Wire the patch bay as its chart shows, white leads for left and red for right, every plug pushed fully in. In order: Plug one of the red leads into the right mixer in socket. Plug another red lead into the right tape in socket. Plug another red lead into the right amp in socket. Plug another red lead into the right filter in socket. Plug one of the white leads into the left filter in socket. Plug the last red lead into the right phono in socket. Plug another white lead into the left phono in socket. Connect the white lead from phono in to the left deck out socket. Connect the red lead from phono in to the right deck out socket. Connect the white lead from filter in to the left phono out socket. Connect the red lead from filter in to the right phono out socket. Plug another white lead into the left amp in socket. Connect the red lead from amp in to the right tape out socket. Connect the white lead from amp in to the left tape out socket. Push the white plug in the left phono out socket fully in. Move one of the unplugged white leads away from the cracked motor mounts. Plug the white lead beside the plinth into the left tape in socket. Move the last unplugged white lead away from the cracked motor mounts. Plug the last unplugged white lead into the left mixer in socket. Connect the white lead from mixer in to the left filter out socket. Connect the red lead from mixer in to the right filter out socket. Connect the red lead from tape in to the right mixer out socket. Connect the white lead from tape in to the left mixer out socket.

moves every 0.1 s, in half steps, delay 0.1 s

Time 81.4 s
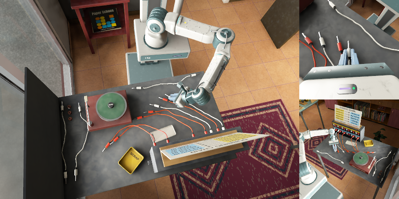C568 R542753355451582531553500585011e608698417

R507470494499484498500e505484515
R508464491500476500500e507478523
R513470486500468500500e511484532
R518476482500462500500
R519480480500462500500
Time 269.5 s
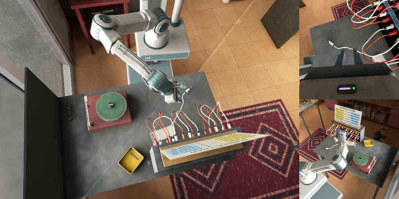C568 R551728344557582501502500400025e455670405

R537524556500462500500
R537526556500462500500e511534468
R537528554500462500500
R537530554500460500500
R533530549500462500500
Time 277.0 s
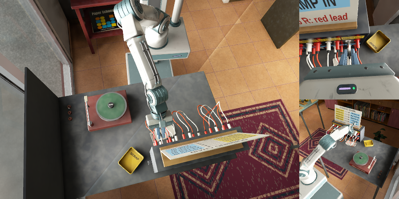C568 R523722289513582444403499477011e486644400

hold
hold
R505500490
R507500481
R509500474
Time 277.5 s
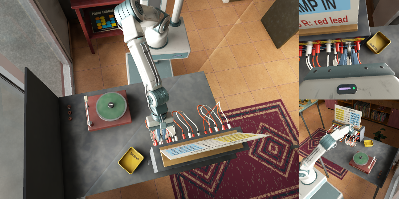C568 R523722289512582444403499477011e487645399

R509500474499498498500
R510500470
R510500470
R508500477
R508500477
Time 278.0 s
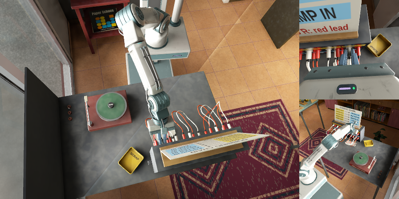C568 R524722285513583446403500477011e487648395

hold
hold
R505500488
R502498499496498499510
R501498502496498499508
hold
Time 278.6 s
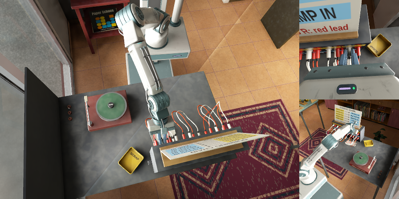C568 R524722285513583445403500477020e487648396

hold
R497498503
R495482512
R500464523500502500540
R528454531500502500540
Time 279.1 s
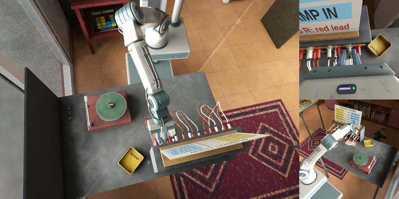C568 R524721286514582444403500476019e487646397

R560454533500500500539
R584456530
R589458528e545474512
R589456528e543478510
R586456529
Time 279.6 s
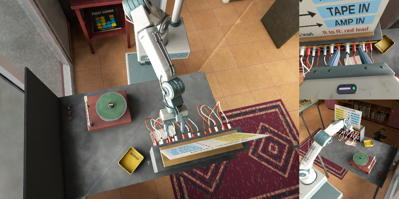C568 R542708294513582444403500477060e498636404

R586460529
R578464525
R553464516
R525464507
R507476502
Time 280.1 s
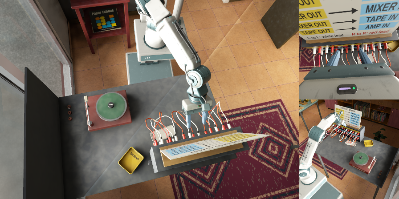C568 R560698300513582444403500477060e507632406

hold
hold
hold
hold
hold
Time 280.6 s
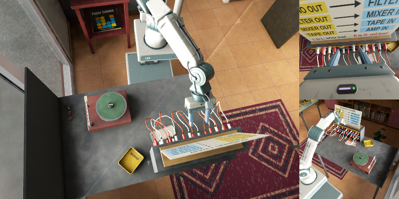C568 R560695300513582444403500477060e507632407

hold
hold
hold
hold
hold
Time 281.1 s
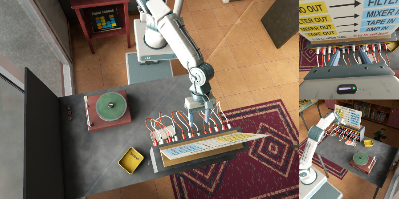C568 R560695300513582444403500477060e507632407

done
